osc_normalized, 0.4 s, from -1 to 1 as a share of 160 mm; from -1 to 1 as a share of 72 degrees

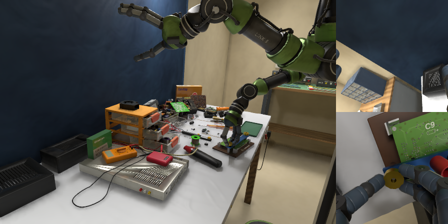R 343 24 59, 0 0 -100, -45 -89 0, 16, tips 0 -17 144, 12 17 146, -12 15 145. L 562 444 495, 93 35 -9, 12 -54 -83, 126, tips 0 75 145, 12 -74 147, -12 -74 147. Base. Camera 170 945 475, 45 -84 -30, -87 -49 3

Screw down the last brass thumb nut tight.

[0.002, -0.001, 0.011, 0.000, 0.001, 0.077, 0.66, 0.000, -0.030, 0.006, 0.000, 0.030, 0.005, 0.000, 0.033, 0.006, 0.000, 0.000, 0.000, 0.000, 0.000, 0.000, -1.00, 0.000, 0.000, 0.000, 0.000, 0.000, 0.000, 0.000, 0.000, 0.000, 0.000, 0.000, 0.000]
